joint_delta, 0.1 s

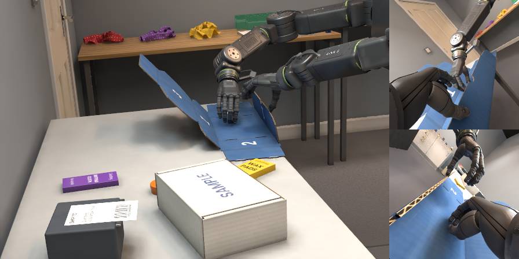R joints 81 32 -95 77 127 -40 -64, 575 -29 816, 11 23 -97, 8 97 24, 4, tips 11 32 103, 17 49 105, 3 49 105, -10 50 102, -23 51 92. L joints 93 52 -110 118 28 -18 62, 514 54 880, 29 -36 -89, -57 68 -46, 59, tips 16 -4 105, 18 -76 105, 3 -76 105, -11 -77 102, -23 -78 91. Torso joints 614. Base. Camera 830 1513 1270, -9 -95 -29, -99 11 -7

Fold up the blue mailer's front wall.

R488496501490502499488523t505476504i500500500m500499500r500500500l500500500 L509477489463520494496499t491499499i500500500m500500500r500500500l500499500 T499 B500500500
